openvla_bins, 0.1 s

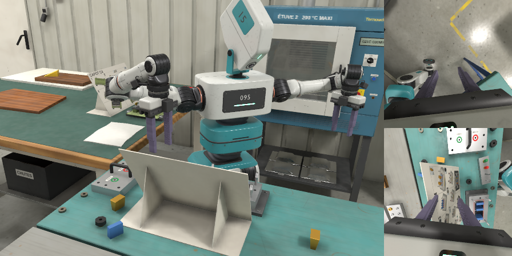R -101 54 1079, 0 93 37, 59 -30 75, 63. L 655 11 1458, -2 93 37, 56 31 -76, 64. Base. Camera 1622, 1 -93 -37

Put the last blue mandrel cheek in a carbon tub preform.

116 125 117 128 131 130 126 128 128 128 128 128 128 127 128 128 128
